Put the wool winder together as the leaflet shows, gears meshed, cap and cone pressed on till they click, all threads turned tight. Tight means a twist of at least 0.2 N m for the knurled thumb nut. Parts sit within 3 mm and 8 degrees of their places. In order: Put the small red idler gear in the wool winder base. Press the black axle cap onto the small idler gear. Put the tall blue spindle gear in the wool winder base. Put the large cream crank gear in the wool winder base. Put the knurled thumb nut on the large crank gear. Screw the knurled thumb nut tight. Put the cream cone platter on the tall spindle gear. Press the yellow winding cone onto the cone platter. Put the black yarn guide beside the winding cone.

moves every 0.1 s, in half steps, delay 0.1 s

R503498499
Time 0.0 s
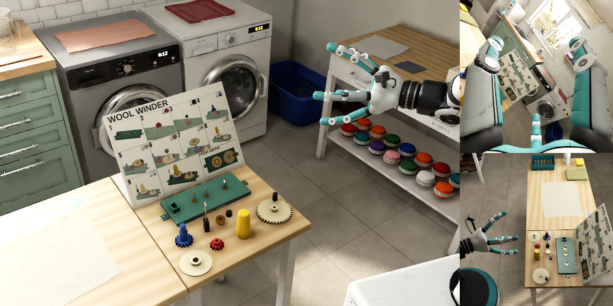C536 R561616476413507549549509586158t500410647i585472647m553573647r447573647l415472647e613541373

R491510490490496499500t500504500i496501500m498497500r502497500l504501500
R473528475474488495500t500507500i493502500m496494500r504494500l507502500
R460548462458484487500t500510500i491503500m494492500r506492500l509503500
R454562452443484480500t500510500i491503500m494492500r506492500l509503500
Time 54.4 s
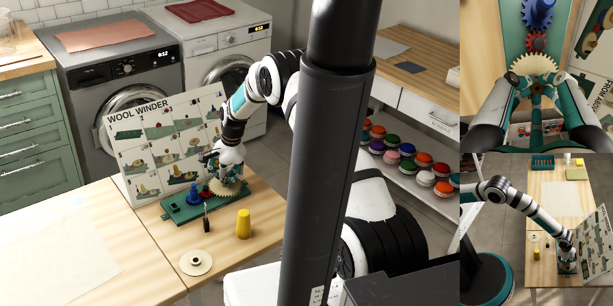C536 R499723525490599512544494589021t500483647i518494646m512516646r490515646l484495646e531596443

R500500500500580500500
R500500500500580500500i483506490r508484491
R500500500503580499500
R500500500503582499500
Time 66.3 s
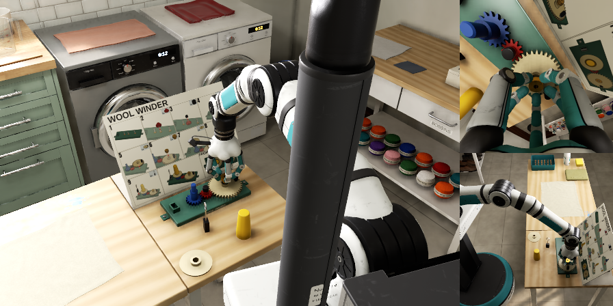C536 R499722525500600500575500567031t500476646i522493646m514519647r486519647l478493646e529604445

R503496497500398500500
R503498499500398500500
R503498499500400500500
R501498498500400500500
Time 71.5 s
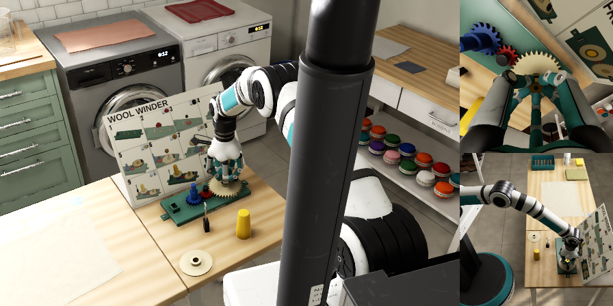C536 R499724525500600500599500515020t500482645i517494645m511514646r489514645l482495646e529604445

R503496499502602501500
R503496499500602500500
R503496499499604502500
R501496498500604500500
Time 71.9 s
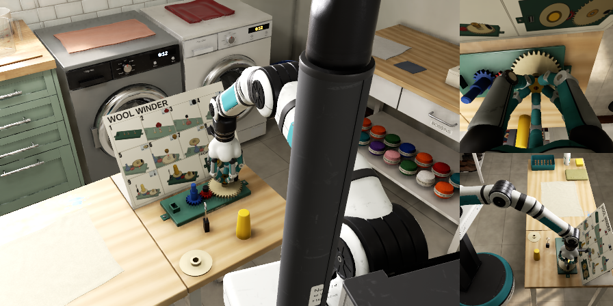C536 R499724525500600500580500440020t500482646i517494645m511514646r489514645l482495646e529604445

R500496500500576500500
R502496501500532500500
hold
R503496499502500501500
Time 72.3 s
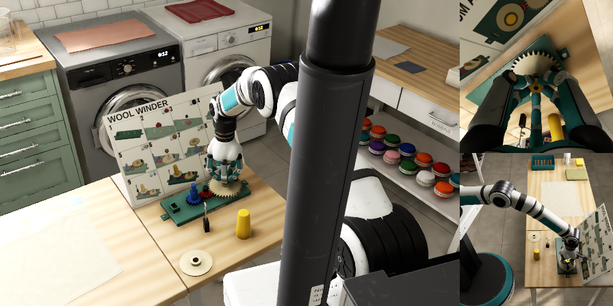C536 R499724525500600500555500417020t500482645i517494645m511514646r489514645l482495646e529605445

hold
Ri486502492m487488490
Rt500510495i486502493m488489491l516502491
R500496500t500505498i493501497m494495496r504495497l508501496
R500494500t500499500i500501500m500499500r501500500l500501500
R502492501i501500500m501500500r500501500l499500500
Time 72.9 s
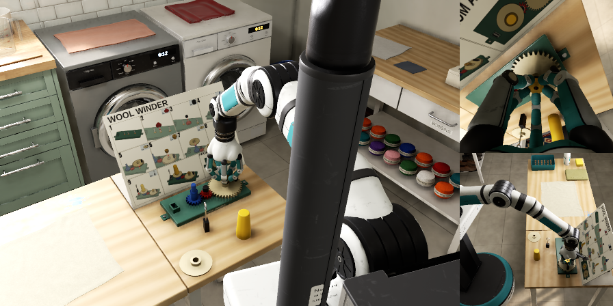C536 R499723525500600500555500417022t500481646i518494646m511515646r489515646l481495646e529604445

R502492501500498500500m500500499
R503492499500472500500t500499499i500499499m500500499r500500499l500499499
R501494498500432500500t500498500i501499499m500501499r500500499l499499499
R503496499500406500500i502499500r499500499
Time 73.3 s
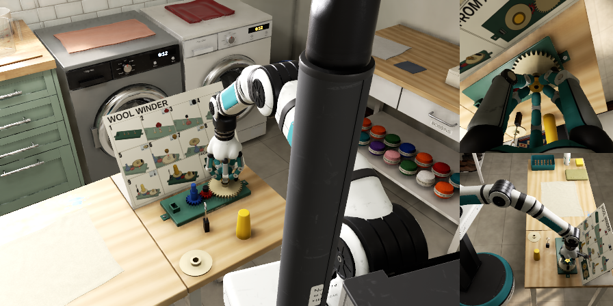C536 R499722525500600500574500433025t500480645i519494645m512516646r488516646l480494645e529604445

R503498497500400500500i501500500
R503500497500400500500
R503498499500398500500t500499501i501500501m501502501r499502501l499500501
R503498499500398500500t500498501i502499501m502502501l499499501
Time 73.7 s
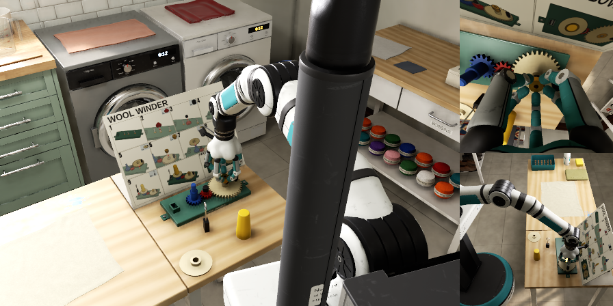C536 R499722525500600500600500505026t500479646i520494645m512517646r487517645l479494645e529604445

R503498499500400500500i502499501r499502501l499499501
R503498499500400500500t500498500m501502500
R503498499500400500500r500501500
R503498497500400500500l499500500
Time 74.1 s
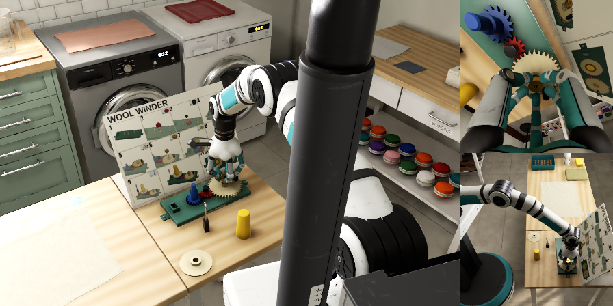C536 R499722525500600500568500573031t500476646i522493646m514519646r486518646l478493646e529604445

R501498496500398500500
R501498498500398500500
R502498501500400500500
R503498499500400500500
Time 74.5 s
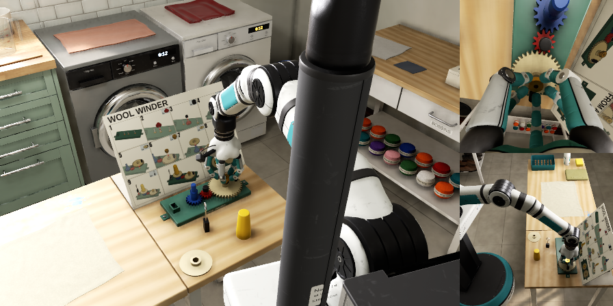C536 R499722525500600500497500600032t500476646i522493646m514520646r486519646l477493646e529604445

R503498499500400500500
R503496499500400500500
R503496499500398500500
R503498499500398500500
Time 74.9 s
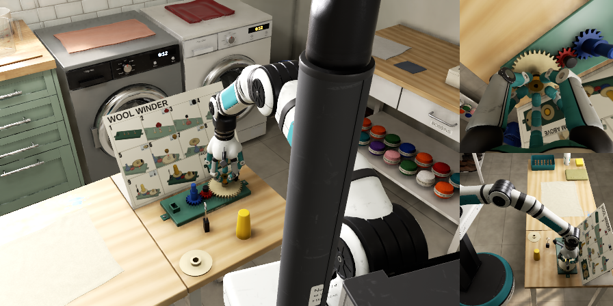C536 R499722525500600500427500568032t500476646i522493646m514520646r486519646l477493646e529603445

R503498499500400500500
R503498497500400500500
R501498498500400500500
R501498498500398500500
